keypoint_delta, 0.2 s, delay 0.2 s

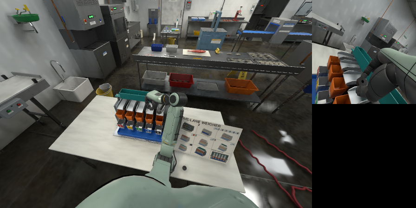R -48 524 505, -30 93 20, -60 -35 72, 12, tips 20 33 149, 21 75 150, 9 54 76, -13 52 68. Base. Head -33 45. Camera 881, 0 71 71, 100 0 0

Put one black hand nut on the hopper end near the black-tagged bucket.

R570457556531503500558517492t501513497i502487496m500500500r500500500 B500500500 E499500
